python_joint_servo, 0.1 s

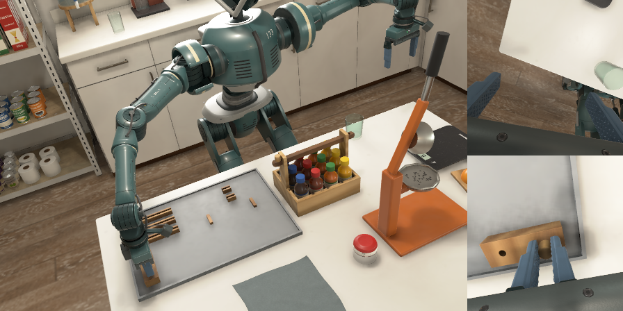R joints 87 62 -113 42 -72 73 -104, 469 -625 801, -1 -1 -100, 99 -16 0, 16. L joints 6 96 9 111 101 -101 22, 345 443 999, 0 0 -100, 0 -100 0, 110. Torso joints 335. Base. Camera 1293 -668 1720, -73 32 -61, 50 85 -15
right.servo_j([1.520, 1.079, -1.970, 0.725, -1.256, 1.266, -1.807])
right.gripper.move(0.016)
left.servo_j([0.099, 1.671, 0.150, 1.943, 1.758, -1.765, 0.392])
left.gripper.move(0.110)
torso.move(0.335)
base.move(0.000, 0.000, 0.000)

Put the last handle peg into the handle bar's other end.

right.servo_j([1.587, 1.102, -1.970, 0.769, -1.293, 1.314, -1.780])
right.gripper.move(0.000)
left.servo_j([0.101, 1.670, 0.149, 1.943, 1.757, -1.766, 0.392])
